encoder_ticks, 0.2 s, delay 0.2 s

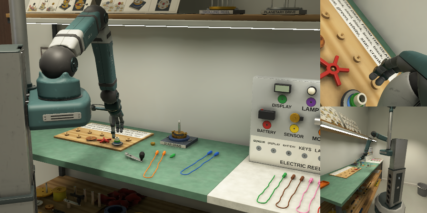R joints -61 60 104 -22 0, 322 502 895, 1 2 -100, 49 87 2, 66, tips 15 6 125, 24 87 125, 6 87 125. Torso joints 810. Base. Camera 19 -1325 1462, 26 94 -23, 96 -27 0
1355,2730,3228,1798,2048,66,15,6,125,24,87,125,6,87,125,810,0,0,2048

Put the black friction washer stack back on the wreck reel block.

1355,2777,3190,1790,2049,66,15,7,124,24,87,125,6,88,125,810,0,0,2048
